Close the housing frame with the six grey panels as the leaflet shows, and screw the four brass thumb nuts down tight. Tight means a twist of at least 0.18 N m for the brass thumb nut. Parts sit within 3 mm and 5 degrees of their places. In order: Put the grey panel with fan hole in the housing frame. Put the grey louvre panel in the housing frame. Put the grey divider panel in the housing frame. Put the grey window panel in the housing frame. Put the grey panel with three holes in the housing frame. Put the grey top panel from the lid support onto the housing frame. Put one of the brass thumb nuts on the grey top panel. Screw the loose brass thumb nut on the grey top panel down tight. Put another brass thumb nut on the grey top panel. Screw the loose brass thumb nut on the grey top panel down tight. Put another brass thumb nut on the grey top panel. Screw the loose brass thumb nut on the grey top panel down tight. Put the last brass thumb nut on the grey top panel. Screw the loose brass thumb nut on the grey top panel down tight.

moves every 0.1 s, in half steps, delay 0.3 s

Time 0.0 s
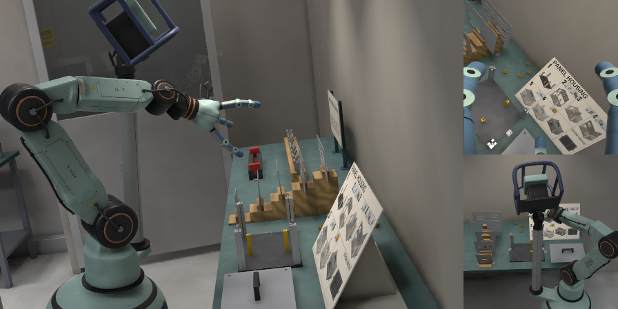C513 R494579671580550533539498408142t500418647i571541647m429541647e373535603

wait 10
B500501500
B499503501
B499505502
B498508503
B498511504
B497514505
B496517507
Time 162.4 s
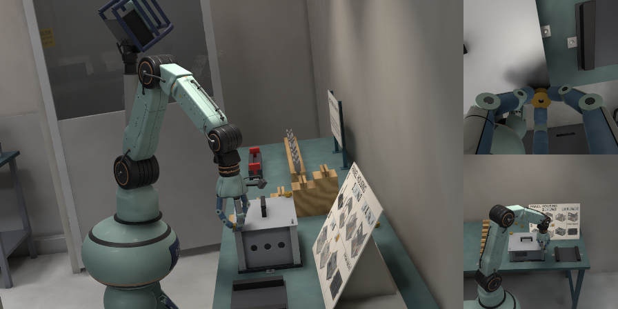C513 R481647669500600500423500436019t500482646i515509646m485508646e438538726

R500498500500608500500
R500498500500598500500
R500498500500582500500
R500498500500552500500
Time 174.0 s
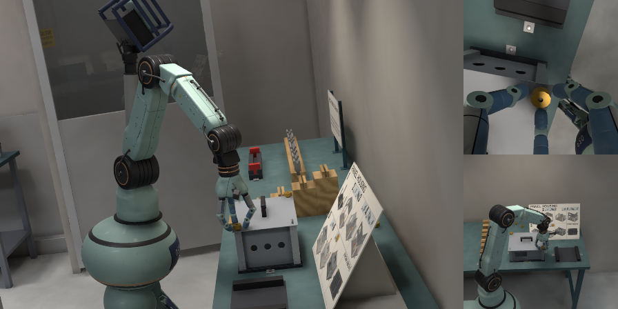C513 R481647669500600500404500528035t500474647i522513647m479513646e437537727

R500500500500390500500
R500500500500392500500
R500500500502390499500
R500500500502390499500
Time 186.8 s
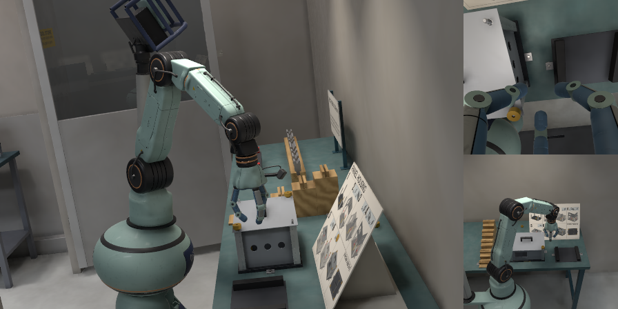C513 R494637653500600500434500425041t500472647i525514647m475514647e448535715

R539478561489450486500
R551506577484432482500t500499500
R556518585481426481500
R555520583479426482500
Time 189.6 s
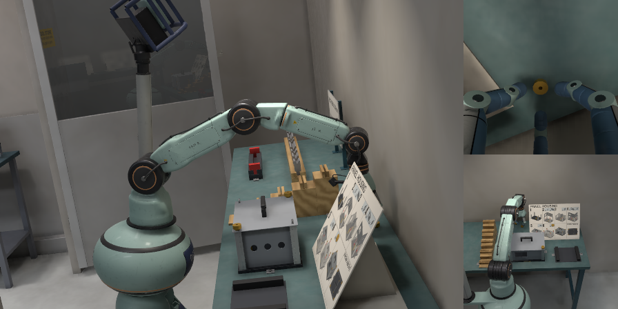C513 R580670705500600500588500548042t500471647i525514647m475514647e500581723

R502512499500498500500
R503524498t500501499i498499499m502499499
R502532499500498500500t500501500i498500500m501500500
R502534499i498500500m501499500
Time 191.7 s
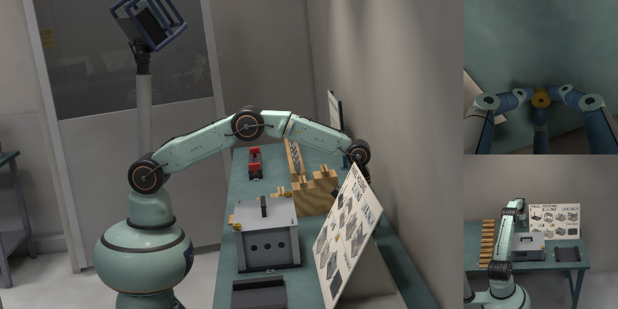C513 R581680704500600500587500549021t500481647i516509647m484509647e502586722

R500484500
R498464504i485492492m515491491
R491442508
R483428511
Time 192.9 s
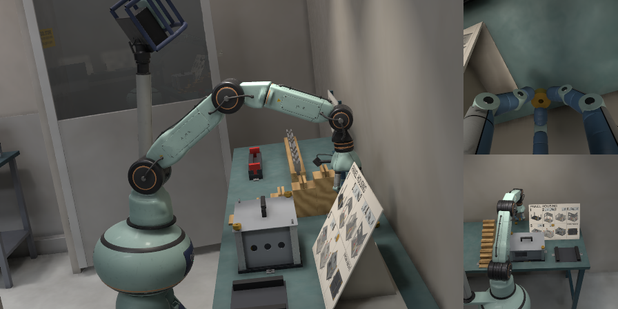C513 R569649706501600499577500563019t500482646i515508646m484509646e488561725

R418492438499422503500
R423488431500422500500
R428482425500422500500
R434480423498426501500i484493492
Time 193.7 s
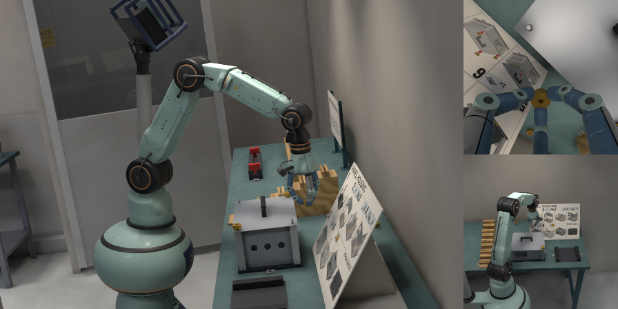C513 R533641680501600500475500597019t500482646i515508646m484509646e464542719

R476510473498476501500
R487514487
R495510496498496501500
hold
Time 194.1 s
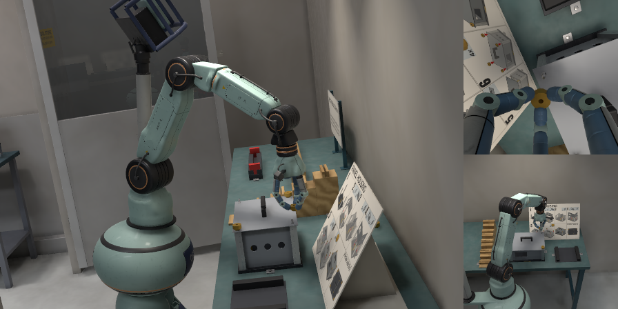C513 R523639668501600500440501580019t500482646i515509646m484509646e460540716

R500500500
hold
hold
R499504498503502501500
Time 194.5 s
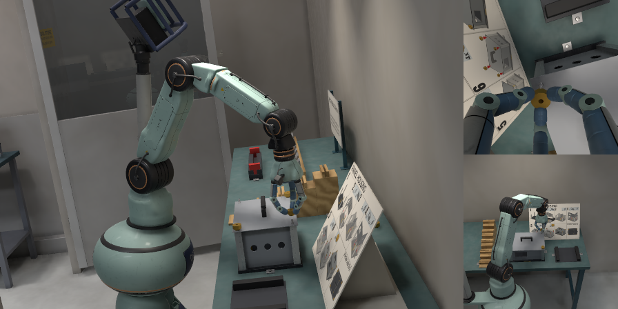C513 R521641666500600499435501576019t500482646i515509646m484509646e460540715

R501508497503504501500
R502510496
R502510499
R500512500
R498512501
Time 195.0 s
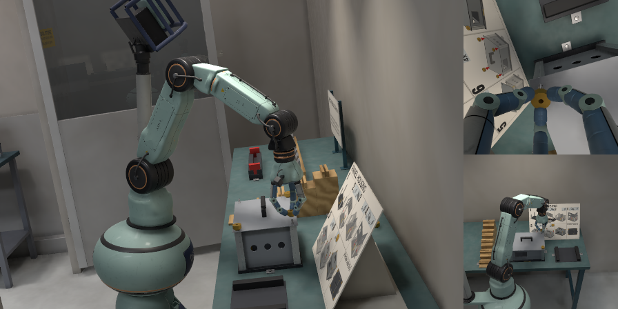C513 R521642666500600500437500577019t500482646i515509646m484509646e460541714

R498510501
R500510500
R500510500
R500508500
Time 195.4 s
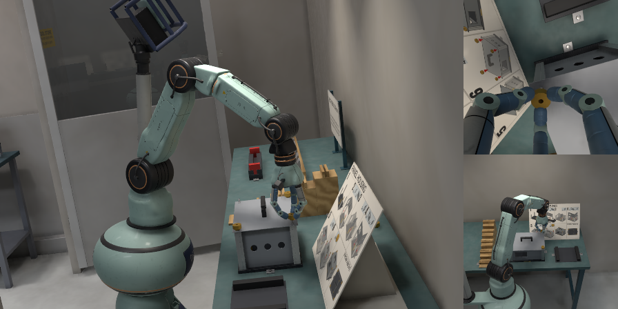C513 R521644666500600500437500578019t500482646i515509646m484509646e461542713

hold
hold
R500502500501526502500
R500502500501556502500
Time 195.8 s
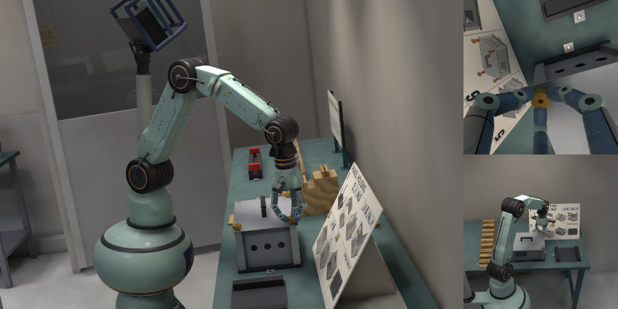C513 R521646666500600500437500578019t500482646i515509646m484509646e462542713

R501500502500582500500
R501500502500600500500
R500502500500610500500
R500502500501610502500
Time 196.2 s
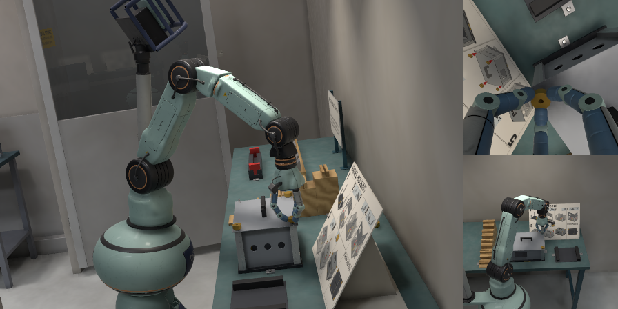C513 R521646666500600501461499592019t500483646i515508646m484509646e462542713

R500500500501610502500
R502500499499610503500i484495492m514490492
R502500499498610501500
R502500499500610500500
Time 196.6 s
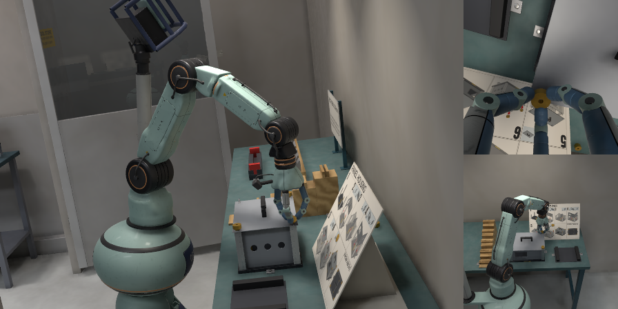C513 R521646666500600501540499591019t500483646i515508646m485509646e462542713

R502500499500610500500
R502500499500610500500
R502500499500608500500
R502500499500610500500
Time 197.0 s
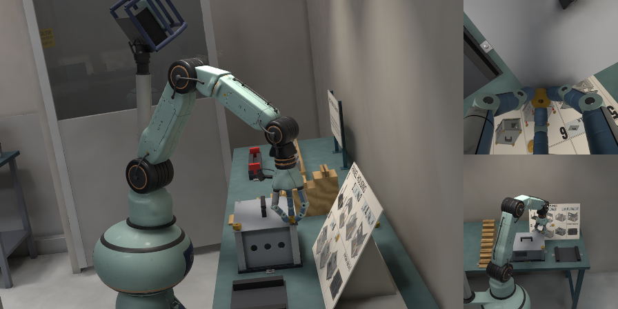C513 R521646666500600501595500531019t500482646i515508646m485509646e462542713

R501500497501610502500
R501500497501608502500
R501500497498610501500
R499500498498610501500
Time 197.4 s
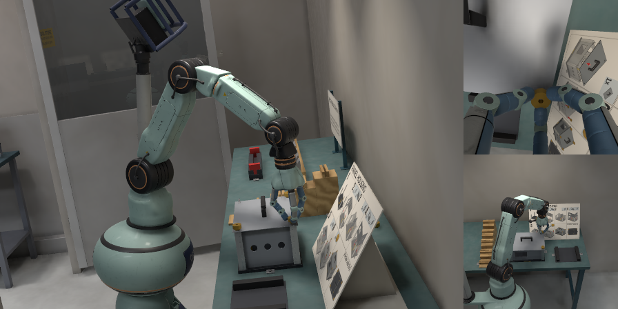C513 R521646666500600501587500450019t500482646i515508646m484509646e462542713

R499500498500610500500
R499500498500610500500
R499500498500610500500
R499500498501610502500
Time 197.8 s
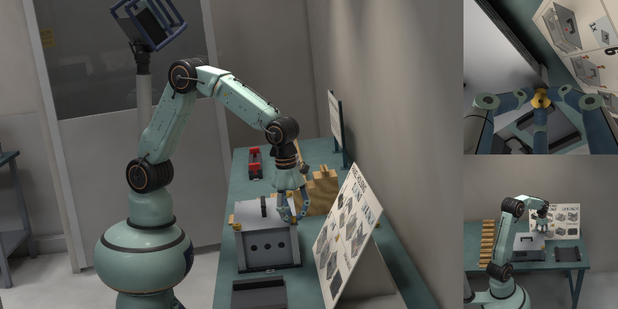C513 R521646666500600501521501402019t500482646i515508646m484509646e462542713

R499500498499610503500
R500500500498612501500
R498500501500610500500
R498500501500608500500
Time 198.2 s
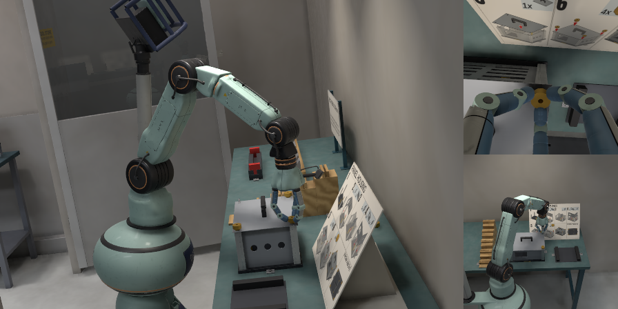C513 R521646666500600501441501419019t500482646i515508646m484509646e462543713

R500500500499608503500
R498500501499606503500
R498500501500590500500i484496492m514490491
R500500500500568500500
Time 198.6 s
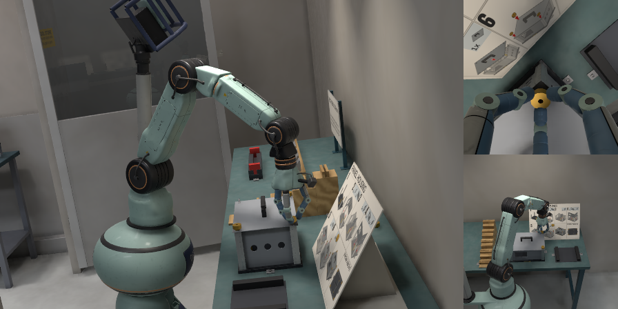C513 R521646666500600501401500489019t500482646i515508646m484509646e462542713

R500500500500536500500
R501500502500512500500
hold
hold
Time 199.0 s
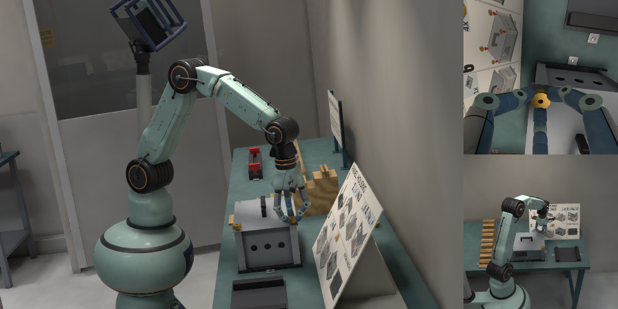C513 R521646666500600501412500547020t500482646i514509646m484508646e462542713

R500500500500500500500t500506498i492497497m508495497
Rt500499500i500499500m501500500
Rt500498500i502501500m498501500
Rt500496500i503502500m497502500
Rt500496500i503503500m496502500
hold
Rt500498500i504502500
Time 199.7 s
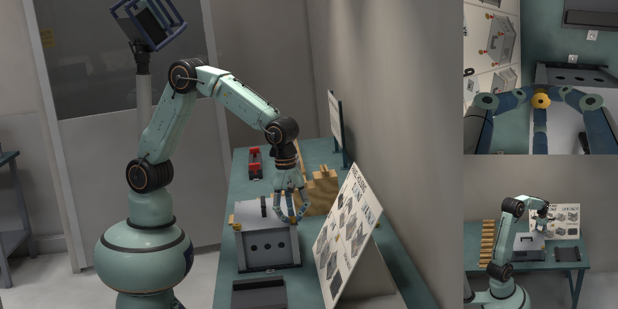C513 R521646666500600501413500550024t500480646i516510646m482509646e462542713

Rt500498500m499501500
R499500503500494500500i503500500m499501500
R500500504498482501500m500502500
R500500504498456501500m500501500
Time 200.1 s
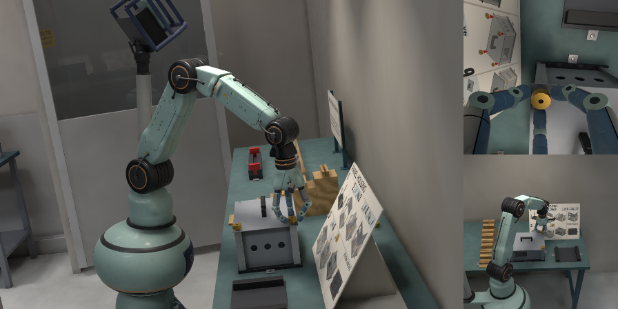C513 R521646666500600501413500550031t500477646i519513646m479511646e462542713

R499500503500422500500
R500500500502400499500
R499500498502392499500
R499500498500390500500
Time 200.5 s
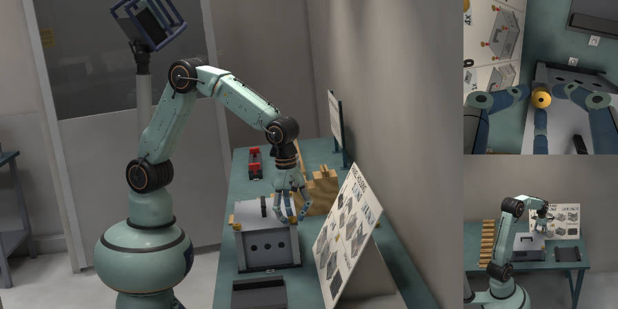C513 R521646666499600500406499534034t500475646i522513646m478512646e462542713

R500500500499390498500
R501500502500390500500
R500500500500392500500
R500502500502392499500
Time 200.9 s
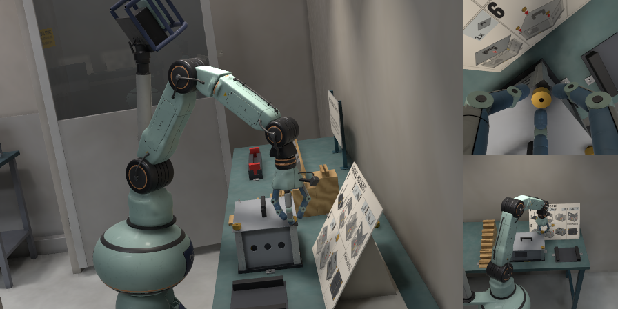C513 R521646666499600500410500456034t500475646i522513646m478512646e462542713

R500500500502390499500
R500500500500388500500
R500500500500390500500
R500500500500392500500
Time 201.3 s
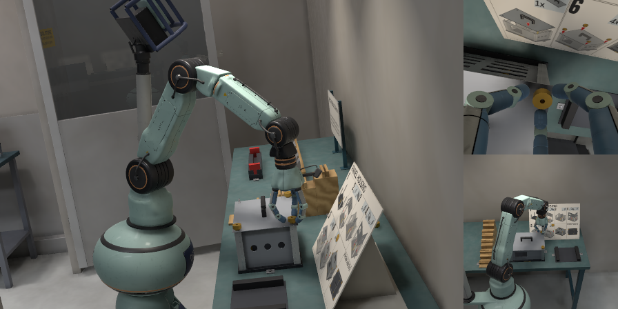C513 R521647666500600500471500404034t500475646i522513646m478512646e462542713

R500500500500392500500
R500500500500390500500
R500500500500392500500
R500500500500390500500
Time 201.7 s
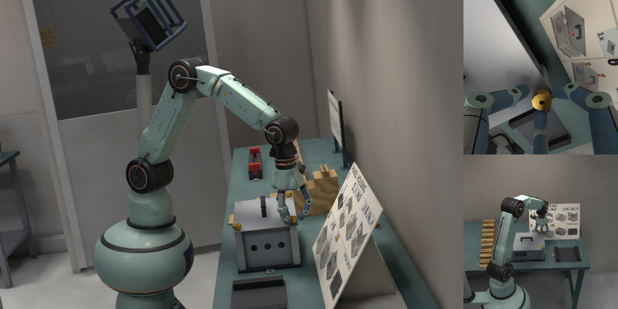C513 R521646666500600500553500415034t500475646i522513646m478512646e462542713

R500500500500392500500
R500500500500390500500
R500500500500390500500
R500500500500390500500
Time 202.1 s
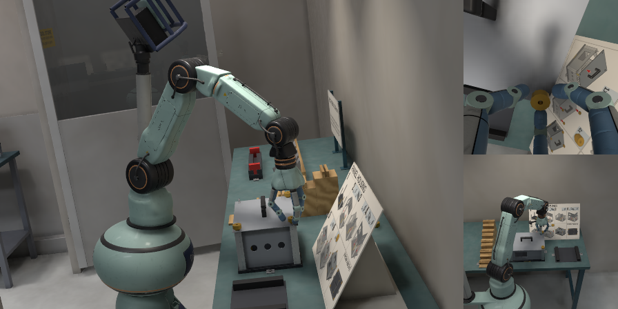C513 R521646666500600500598500482034t500475646i522513646m478512646e462542713

R500500500500392500500
R500500500500390500500
R500500500500390500500
R500500500500392500500
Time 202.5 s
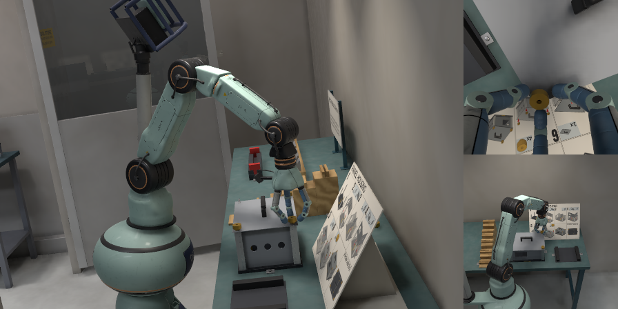C513 R521646666500600500572500569034t500475646i522513646m478512646e462542713

R500500500500392500500
R500500500500390500500
R500500500500390500500
R500500500500416500500
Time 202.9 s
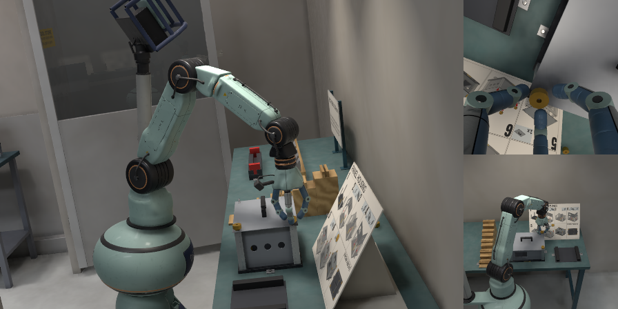C513 R521646666500600500508500600034t500475646i522513646m478512646e462542713

R500500500500460500500
hold
hold
Rt500504500i496498500m504498500
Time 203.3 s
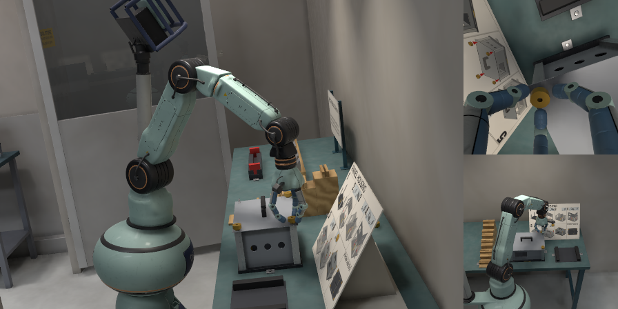C513 R521647666500600500437500578034t500475646i522513646m478512646e462542713

hold
Rt500504500i496498500m504498500
Rt500504500i496498500m504498500
Rt500504500i496498500m504498500
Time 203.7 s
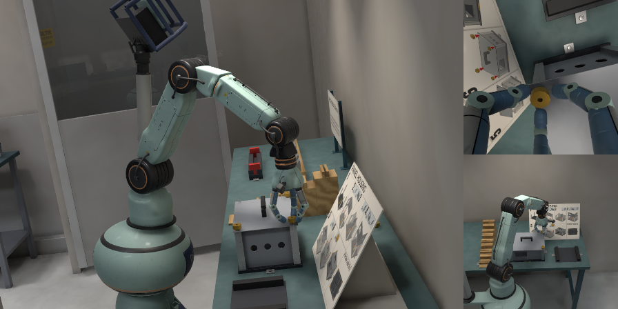C513 R521647666500600500434500575030t500477646i520512646m480512646e462542713

Rt500499500i496497500m504498500
Ri501500500m504498500
Rt500502499i498499499m501499499
Rt500508498i492495496m507496496
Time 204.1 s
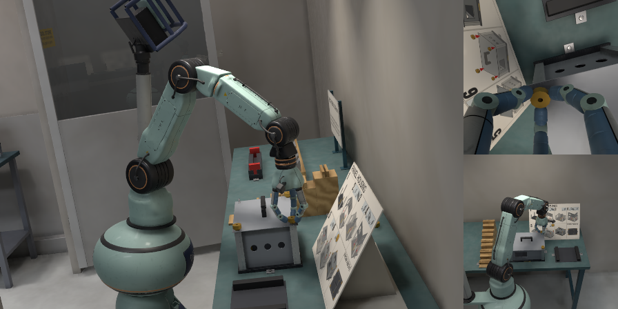C513 R521646666500600500434500575023t500480647i517510647m484509647e462542713

Rt500512496i487492494m511494494
R500500500500514500500t500510496m511494494
R500500500500542500500
R500500500500570500500
R500500500500592500500
R500500500500606500500i487493493m510492494
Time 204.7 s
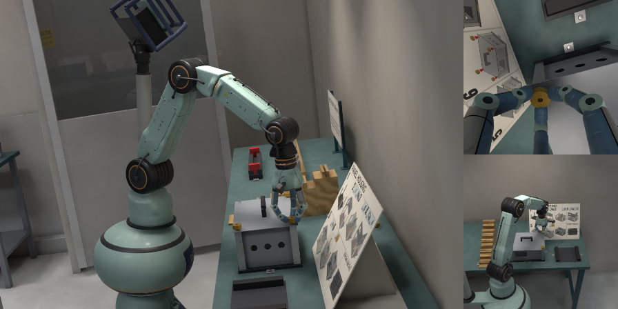C513 R521647666500600500437500578020t500481646i515509646m486509646e462542713

R498500501500608500500t500511495i486492492m512491493
R498500501500610500500t500513494i485491491m514491492
R498500501500610500500i485491492
R498498501500610500500
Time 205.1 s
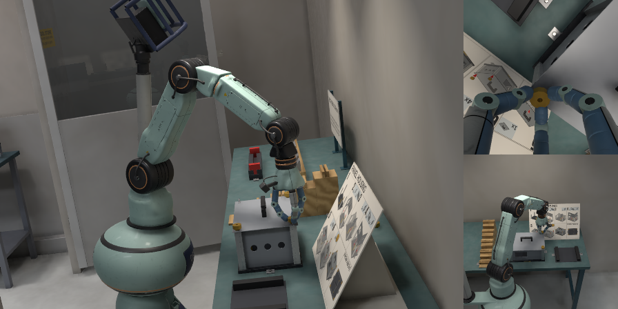C513 R521647666500600500497500600019t500481646i515509646m487509646e462542713

R498498501501610502500
R497500502501610502500
R497498502500610500500
R497498502500610500500
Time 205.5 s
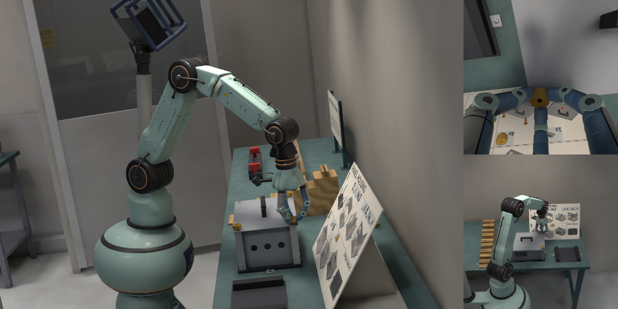C513 R521647666500600500572500569019t500481646i514509646m486508646e462542713

R498500504500608500500
R498498504500610500500
R498498504500610500500
R498498504500610500500
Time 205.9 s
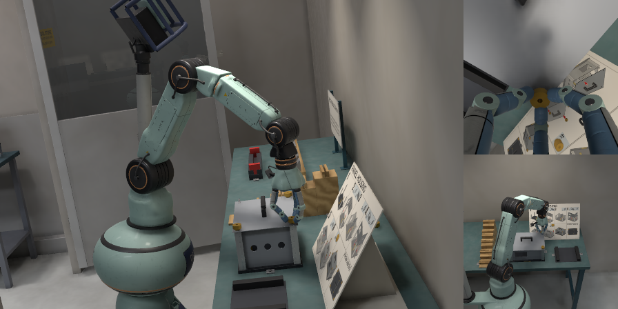C513 R521647666500600500600500492019t500482646i514510646m486509646e462542713

R499498506500608500500i486489491m515489491
R500498504500608500500
R500498504502610499500
R500498504502610499500
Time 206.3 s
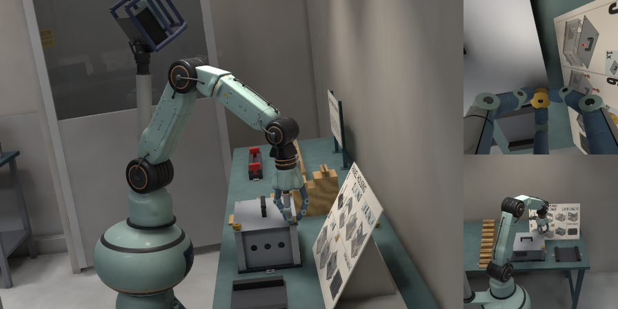C513 R521647666500600499560500420019t500482646i514511646m486509646e462542713

R500498504500610500500
R500498504500608500500
R502498503500610500500
R502498503500610500500
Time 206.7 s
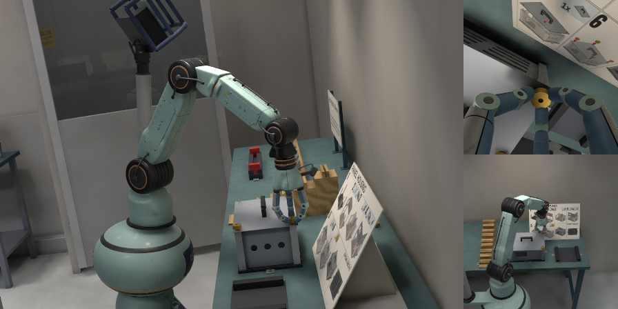C513 R521647666500600500481500402019t500482646i515510647m486509646e462542713

R502498503500610500500
R502498503500610500500i484489490
R501498502500610500500
R501498502500598500500
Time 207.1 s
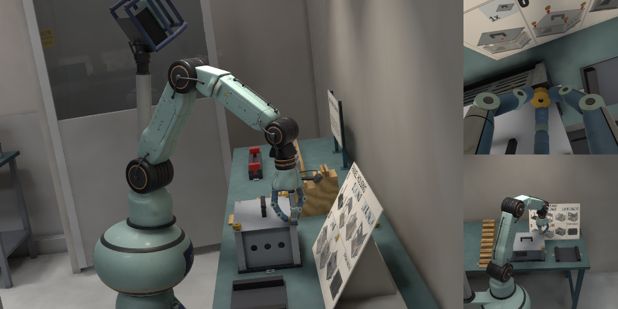C513 R521647666500600500410500457019t500482646i515510647m487509646e462542713

R503498501500582500500
R503498501500556500500i483491491m513490492
R501498502500526500500
hold
